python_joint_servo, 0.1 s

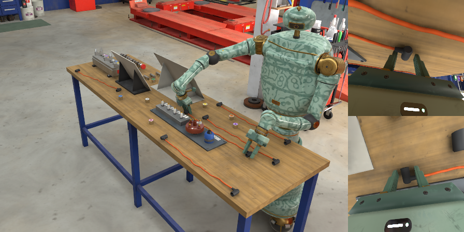R joints 82 35 -114 41 139 -98 34, 502 -407 16, -35 1 -94, 1 100 0, 43. L joints 19 2 -17 98 23 -91 43, 541 162 18, 57 -1 -82, 2 100 0, 43. Torso joints 359. Base. Camera 1700 1099 1038, -51 -71 -48, -81 59 0
right.servo_j([1.436, 0.613, -1.982, 0.721, 2.424, -1.713, 0.595])
right.gripper.move(0.043)
left.servo_j([0.329, 0.041, -0.289, 1.710, 0.408, -1.593, 0.757])
left.gripper.move(0.043)
torso.move(0.359)
base.move(0.000, 0.000, 0.000)

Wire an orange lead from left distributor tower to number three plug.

right.servo_j([1.435, 0.612, -1.981, 0.716, 2.425, -1.716, 0.592])
right.gripper.move(0.003)
left.servo_j([0.338, 0.043, -0.290, 1.689, 0.406, -1.577, 0.753])
left.gripper.move(0.003)
